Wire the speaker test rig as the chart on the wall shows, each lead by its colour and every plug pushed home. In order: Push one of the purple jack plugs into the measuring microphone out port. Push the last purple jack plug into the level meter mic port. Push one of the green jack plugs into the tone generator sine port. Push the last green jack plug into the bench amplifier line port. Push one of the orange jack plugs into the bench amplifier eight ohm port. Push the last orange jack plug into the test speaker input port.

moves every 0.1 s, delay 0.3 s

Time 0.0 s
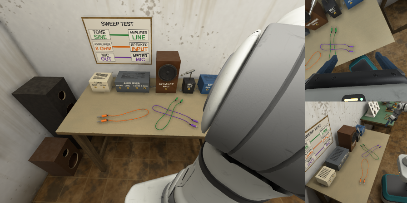C544 R583585357500594534592513463110e524518265

hold
B504500495
B515500481
B527499462
R501501503 B536499447
B538499440
B534499440
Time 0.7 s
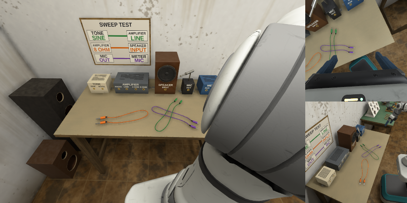C543 R583585357500594534592513463110e524518264

B522499450
hold
hold
R500500498
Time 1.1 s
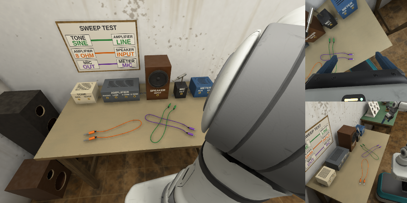C544 R583585357500594534592513463110e524518263

R499501501
hold
hold
hold
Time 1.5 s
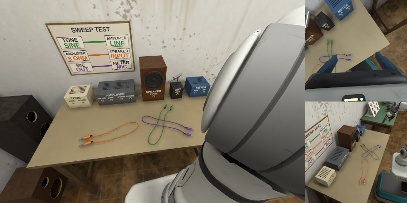C543 R583585357500594534592513463110e524518265

hold
R494506501497495499500 B500500500
R488513501493489497500
R482520501489483495500
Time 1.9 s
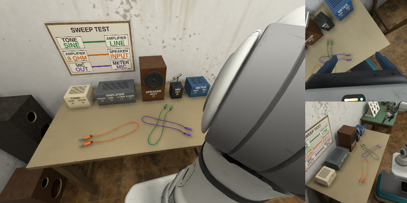C544 R583585357500594534592513463110e524518265

R478524501486478494500
R476526500484475493500
R476525499484473493460
R477523498484473493460
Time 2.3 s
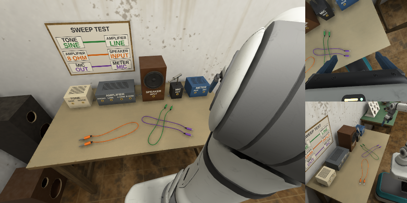C544 R577591357500598522598504481110e525517267

R479521498484473492460
R481519498485473492500
R482516498485473492460
R483514499485474491460
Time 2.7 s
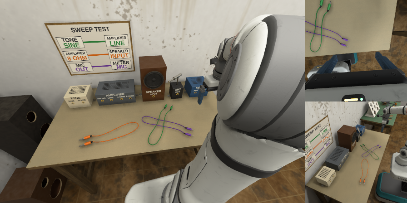C544 R567602357507600499598493521106e529517272

R484512501486474491460
R484511501486473490460
R485509501486473490466
R486507503486475490500
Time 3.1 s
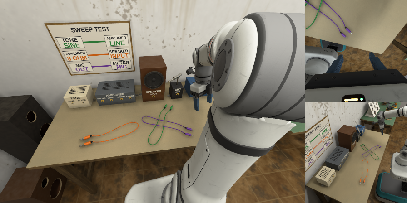C544 R559609356524596483580490559070e530518279

R487505505488477491500
R490503504491482492500
R492502503494487495500
R496501502497494498500
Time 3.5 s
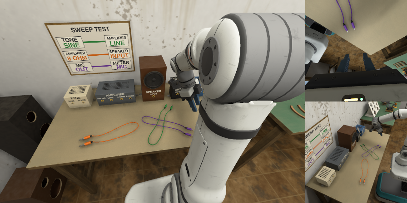C544 R553613357546586478550496587034e528519286

R499500500499498499500
hold
hold
hold
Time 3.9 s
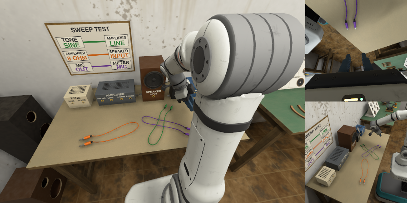C544 R550613358555581480535500594031e526519289

R500504500e500504501
R500510500e500511501
R500517500e500518500
R500523500e500521501
R500526500e500522503
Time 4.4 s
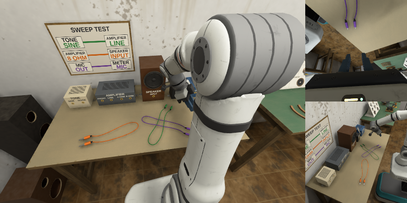C544 R550614358555581480535500594031e526519289

R500524500e500521502
R500520500e500521500
R500520500e500521500
R500520500e500521500
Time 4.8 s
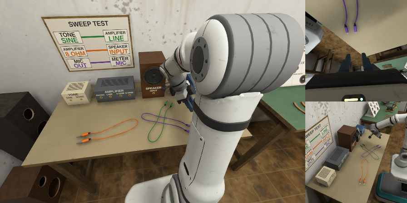C544 R550615358555581480535500594031e526519290

R500521500e500521500
R500521500e500521500
R500521500e500521500
R500519500e500521499
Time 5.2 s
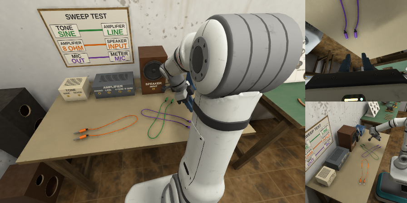C544 R550615358555581480535500594031e526519290

R500514500e501520497
R500506500e501512497
hold
hold
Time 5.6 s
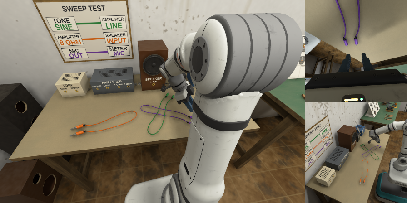C544 R550615358555581480535500594031e526519290

hold
hold
R502509500
R504519500500499500500
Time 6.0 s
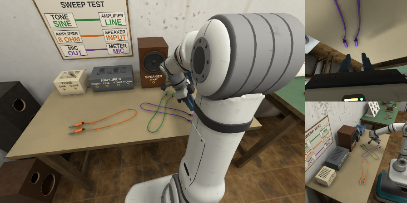C544 R550613358555581480535500594031e526519289

R507527500
R508529499500499500500
R507525498
R505518498
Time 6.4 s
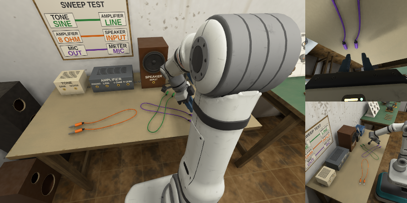C544 R551617358555581480534500594031e526519291

R503509499
R501503500
hold
R500500500500500501469
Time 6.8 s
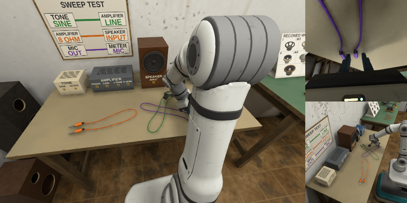C544 R553627358556581480533500594031e526521296

hold
R500500500500500500500
hold
hold
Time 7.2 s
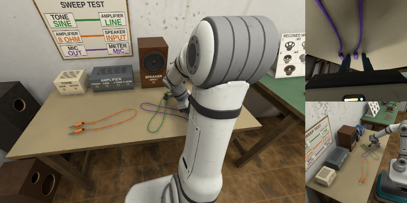C544 R554628358555581480533500594031e526521297

hold
hold
hold
hold
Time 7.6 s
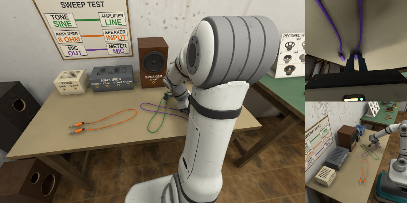C544 R554628358555581480533500594011e526521297

hold
R500488504500494500500
R500476509499487500500
R499470516498478500500
R499472525497470500500
R499479530497465500500
R499486533497464500500
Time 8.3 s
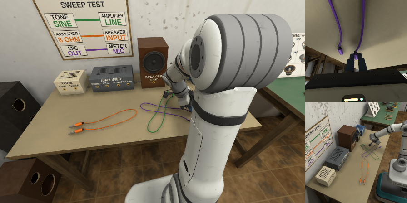C543 R554622360557581487521501598011e526520293

R498492533497464499500
R497495533498464498500
R496498532498464498500
R496500532498464498500
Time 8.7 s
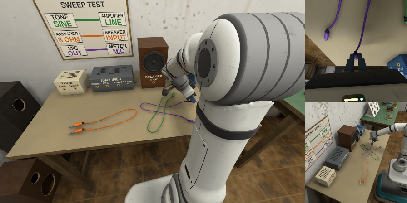C544 R553614374557581513470506595011e527518286

R495502532498464498500
R495502532498465498500
R494502533499465498500
R494503532499466497500
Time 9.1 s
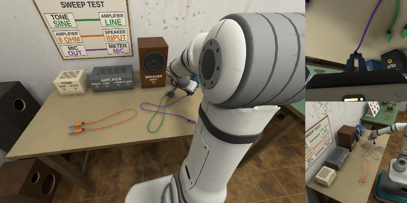C544 R551613387546580538426510566011e528518284

R494504529499470497500
R494505526500475498500
R495504524500478499500
R495505524500481498500
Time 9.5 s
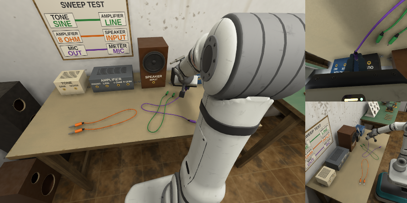C544 R549614401525580555404515522011e529519288

R495508525501485498500
R496507518501491499500
hold
R500499500500499500500
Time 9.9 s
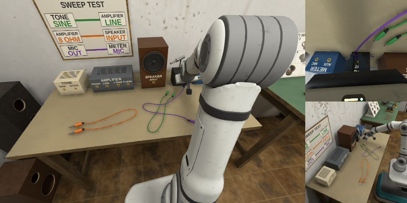C544 R546617412510580560402517493011e531521296

R500500499
hold
hold
hold
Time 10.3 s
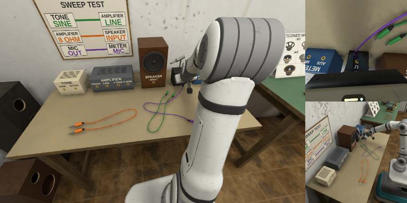C544 R546618415507579561402518488011e532522300

R499501504500499500500
R497501508499499500500
R497501509499499500500
R498500508
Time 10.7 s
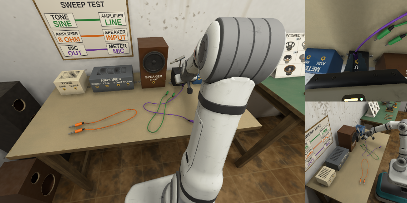C544 R546618415507579561402518487011e532522300

R499500506
R499500506
R499499506
R499499507
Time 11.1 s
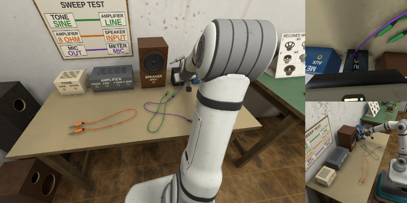C544 R545619419506580560403518486011e532523303

R499500507
R499500508
R498500509
R498500510
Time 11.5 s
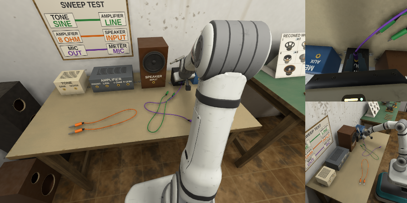C544 R545619421506580560403518486011e532524306

R498500510
R498500509
hold
hold
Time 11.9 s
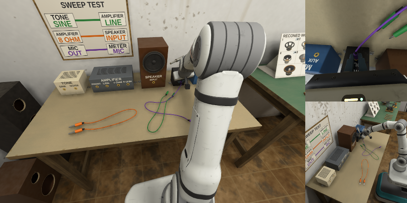C543 R544619424506580559403518486011e532524308

R499500503
R500500499
R500500497
hold
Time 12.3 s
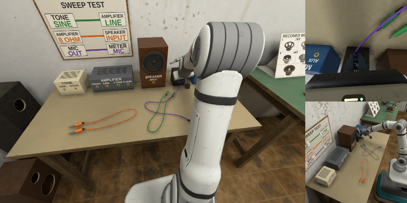C543 R544619424506581559403518486011e532525309

hold
R500499499500500500500
hold
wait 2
R500499500
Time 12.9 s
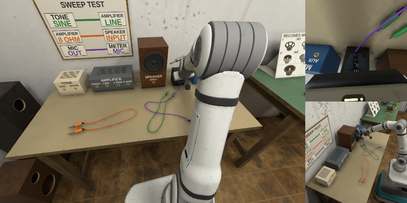C544 R544619423506579560403518486011e532524307

hold
hold
hold
R500500500500500500520
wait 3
R500499499
R501494493500503500500
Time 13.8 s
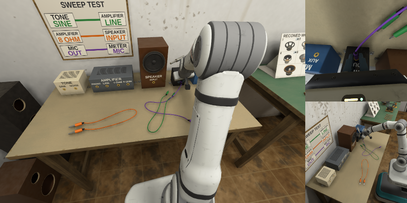C544 R544619423506580560403518486019e532524307

R501485485500507501500
R501481475499513501500
R503484469498520502500
R504488466498525502500
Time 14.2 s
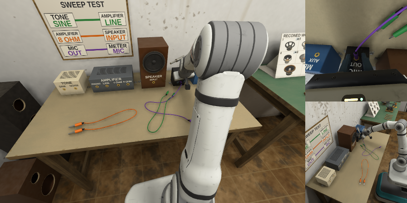C544 R545618422507580560402518488031e532524306

R504491465499530502500
R504494463499533503500
R504497464499533503500
R503499465500533503500
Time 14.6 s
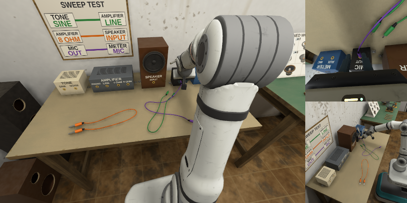C544 R545611410520581555402515513031e529520294

R502501465500534503500
R501501466500534504500
R501501466501534504500
R500500465501534503500
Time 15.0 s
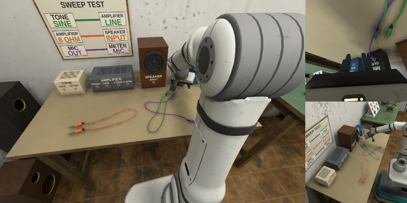C544 R547609395540583540419512557031e528519287

R500500465501533503500
R500501465502533503500
R499502462502533503500
R498503460502533502500
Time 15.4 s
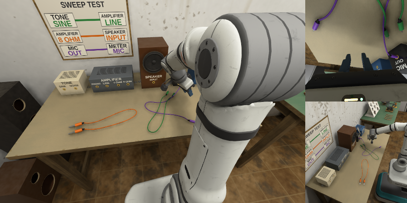C544 R548609380550584518456507589031e527518285

R498506458503532502500
R498509458502529501500
R499511465501521501500
R499511476501512501500
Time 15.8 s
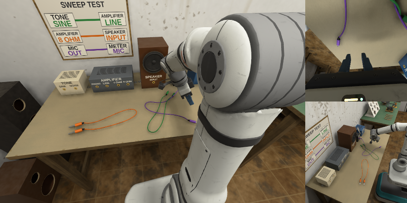C544 R547610364551586496503503600031e527518282

R500507487
R500502496500501500500
hold
hold
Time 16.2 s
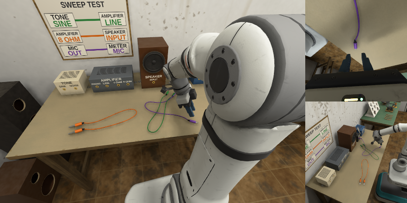C544 R547614349546587483534500594031e528518277

R502508502
R504517503500499500500
R506523503
R506525501
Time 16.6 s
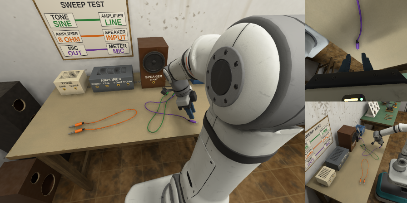C544 R547615348546587483535500594031e528518276

R506522500
R505516499
R503508499
hold
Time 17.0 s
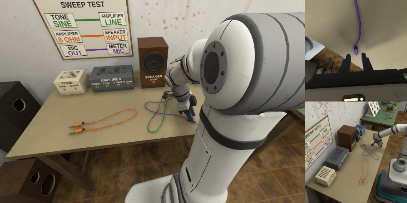C544 R549624349546587483535500594031e527518283

hold
R500500500500500500469
hold
hold
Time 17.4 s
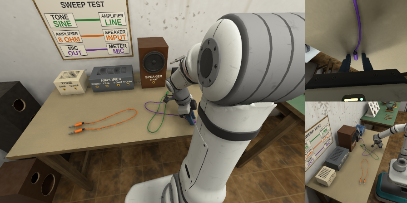C544 R550628348546587483535500594031e527518285

hold
hold
hold
hold
hold
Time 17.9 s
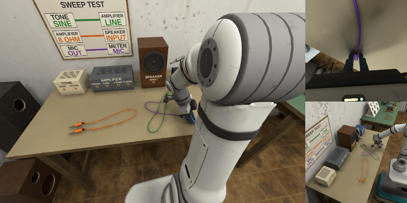C544 R550628348546587483535500594012e528518285

R504487502500497500500
R511474504500493500500
R527467509499484500500
R541467516498475500500
R549475520497469500500
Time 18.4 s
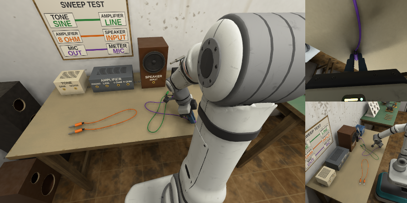C544 R551626349546587484533501594011e528518283

R551486520497467499500
R549494522497465498500
R546498523497465498500
R541500526497465498500
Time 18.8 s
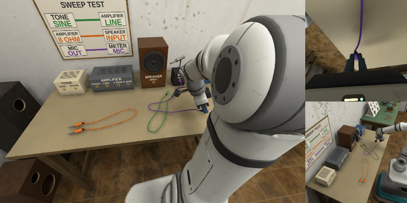C543 R566614355548588497500503600011e529517275

R537501530497465498500
R531500536497465498500
R525501541498465497500
R516502547498464497500
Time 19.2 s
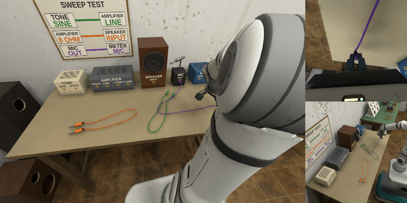C544 R586612365546587517452508587011e530518276

R508502551498464497500
R502502555499465497500
R497504558500465497500
R495506560500467497500
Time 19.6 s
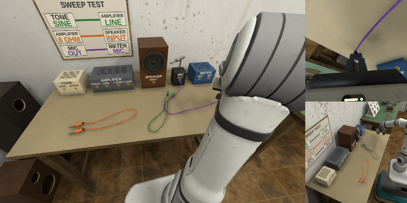C544 R597613382535587535415514551011e537519287

R494509560500471497500
R494510549501481498500
R494510533501491499500
R496505516501497500500
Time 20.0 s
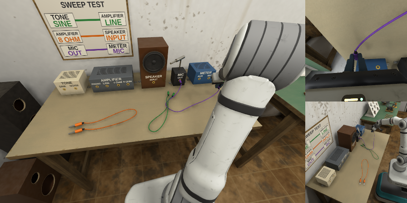C544 R597614406518586547402518504011e546524303

hold
R499500500
hold
hold
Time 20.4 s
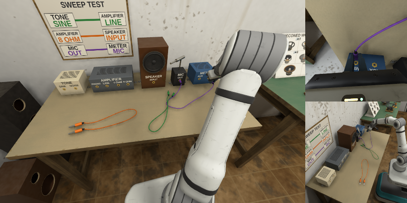C544 R595618421511586550403521487011e550530314

R501501505
R503502510
R503503511
R501502509
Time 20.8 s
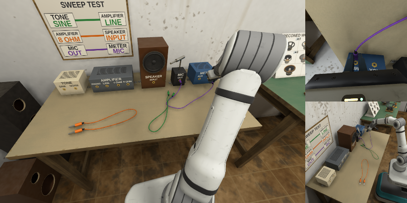C544 R595618421511586551403520487011e550530314

R500500508
R499500507
R499500506
R499499506
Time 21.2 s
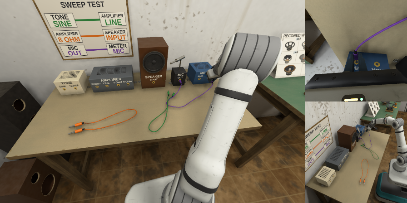C544 R596619425511586551403520487011e551532318

R499500507500499500500
R499500509
R498500510
R498500510
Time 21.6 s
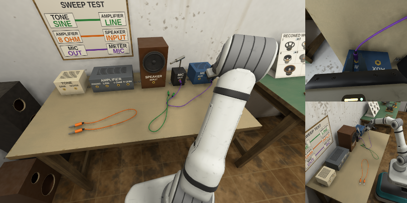C544 R595619428511586550403520487011e551533320

R498500511501500500500
R498500511
hold
hold
